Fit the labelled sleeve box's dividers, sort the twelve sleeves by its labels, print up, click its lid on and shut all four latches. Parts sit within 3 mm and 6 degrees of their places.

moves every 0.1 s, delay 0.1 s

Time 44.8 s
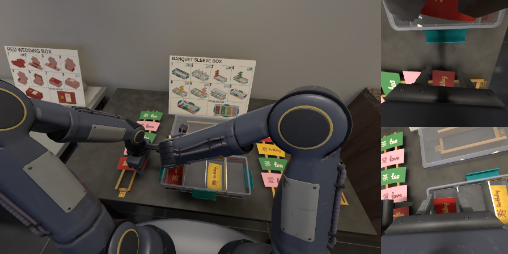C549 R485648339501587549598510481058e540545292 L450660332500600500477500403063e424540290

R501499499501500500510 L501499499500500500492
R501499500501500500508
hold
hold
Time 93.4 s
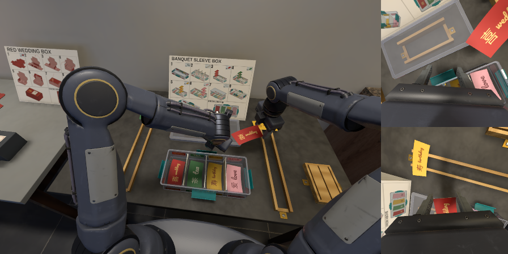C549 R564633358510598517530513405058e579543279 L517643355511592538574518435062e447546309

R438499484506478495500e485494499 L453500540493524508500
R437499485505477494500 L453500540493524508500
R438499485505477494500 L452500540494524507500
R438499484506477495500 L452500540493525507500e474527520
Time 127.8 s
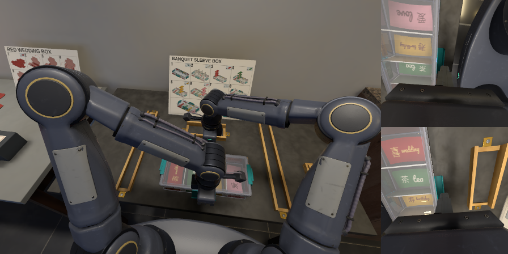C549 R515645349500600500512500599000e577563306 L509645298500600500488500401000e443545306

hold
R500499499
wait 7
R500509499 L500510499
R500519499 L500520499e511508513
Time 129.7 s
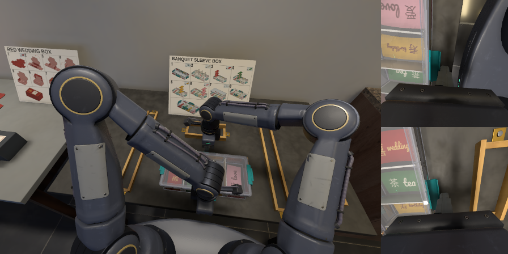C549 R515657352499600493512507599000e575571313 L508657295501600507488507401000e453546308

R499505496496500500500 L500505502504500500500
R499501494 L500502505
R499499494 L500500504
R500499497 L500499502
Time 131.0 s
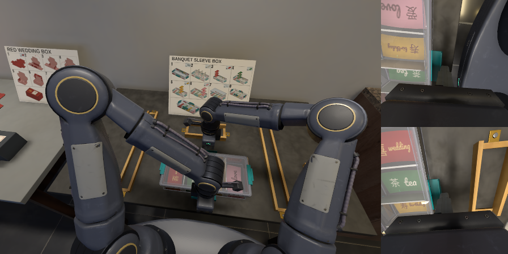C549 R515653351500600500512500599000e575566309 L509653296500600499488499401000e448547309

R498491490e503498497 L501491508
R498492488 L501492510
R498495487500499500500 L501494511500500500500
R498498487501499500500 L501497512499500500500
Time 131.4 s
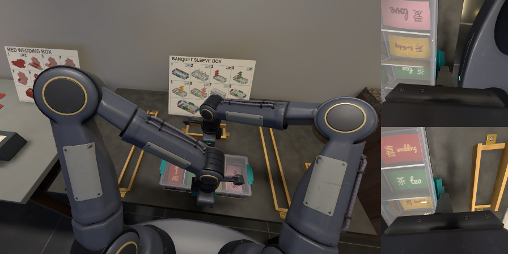C549 R515649348500600501512499599000e577563307 L509649299500600499487499401000e445546309

R498500488 L501500511
R498502489 L501501509
R499503493 L501503506
R499503493 L501502505
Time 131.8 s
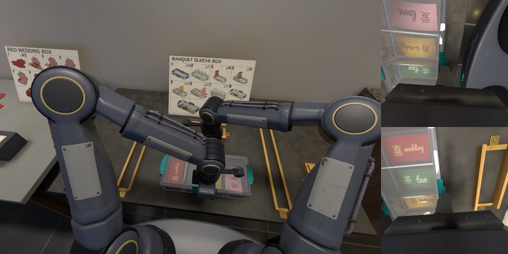C549 R515647345500600503512497599000e577562305 L509647302500600498487498401000e444547310

R499498494 L500498504
R500492495 L499492503
R507481497 L493482500
R516474497 L484474500
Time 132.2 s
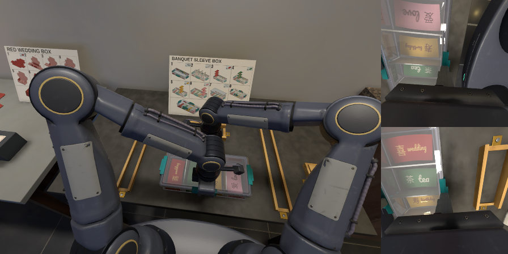C549 R515645343500600502511498599000e578559302 L509645303500600498488498401000e441546307

R531470495 L468471502501500500500
R545471494499500500540e528487467 L454471506501500500540e452485452
R554478491499500500540e530489464 L446478510501500500540
R560485489499500500540 L441486517501500500540
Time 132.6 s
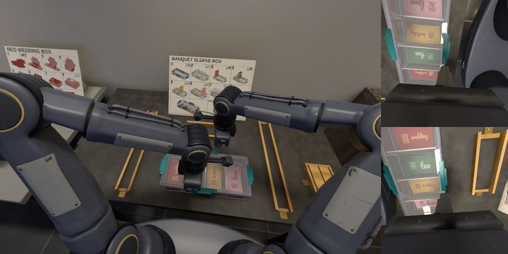C549 R530633341500600501512499599000e589554289 L494633306500600500488500401000e423539287

R560492485499500500540 L442493526500500500540
R557498483499500499540 L444498534500500501540
R549500485499500499540 L451500535500500501540
R536500488500500500540 L463500528500500501540
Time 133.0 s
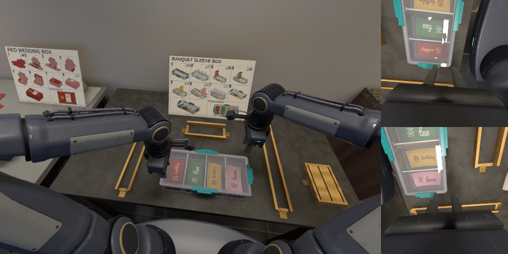C549 R555631335500600500512500599044e596549271 L470631318501600500488500401051e419536270

R521500492500500500540 L478500517501500501540
R510499495500500499540 L490500507501500500538
R503499498500500499530 L497499502
hold
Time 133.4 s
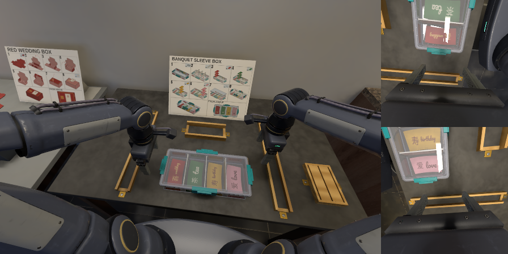C549 R563631333500600500511500599101e596547266 L462631325501600500487500401108e419536269

hold
hold
hold
hold
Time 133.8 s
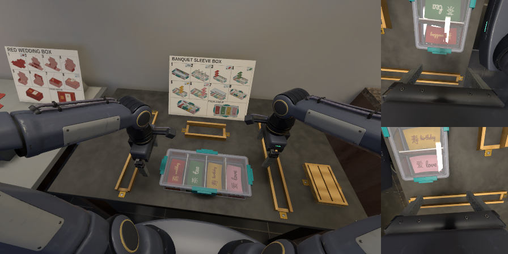C549 R563631333500600500512500599110e596547266 L462631325501600500488500401110e419537269

hold
hold
hold
hold
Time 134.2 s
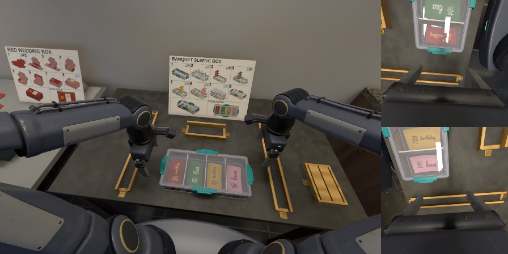C549 R563631333500600500512500599110e596547266 L462631325501600500488500401110e419537269

hold
hold
hold
hold
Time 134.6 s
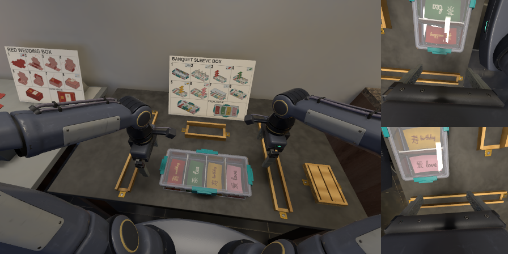C549 R563631333500600500512500599110e596547266 L462631325501600500488500401110e419537269

done
